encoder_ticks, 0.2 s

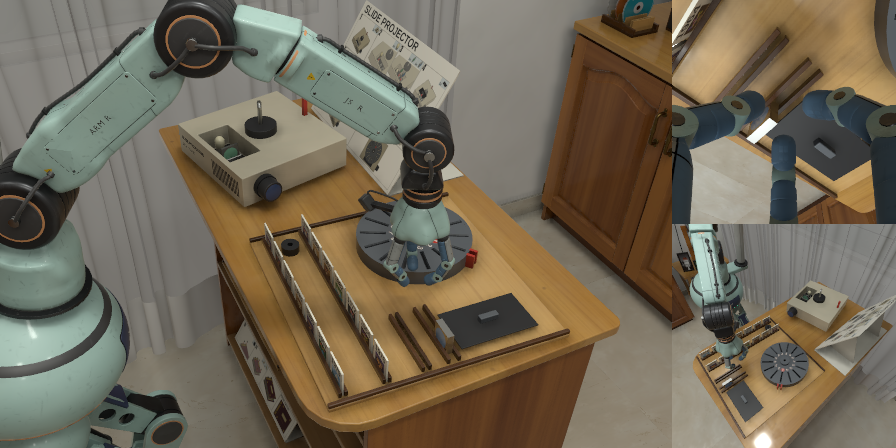R joints 24 33 82 4 56 -36, 503 -235 124, 0 -1 -100, 99 17 0, 30, tips 0 -23 147, 20 11 146, -20 11 146. Torso joints 239. Base. Camera 9 -994 918, 33 72 -61, 91 -42 0
2325,2423,2985,2094,2684,1636,30,0,-23,147,20,11,146,-20,11,146,239,0,0,2048

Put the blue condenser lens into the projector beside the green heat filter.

2368,2487,2880,2093,2731,1688,30,0,-23,147,20,11,146,-20,11,146,239,0,0,2048
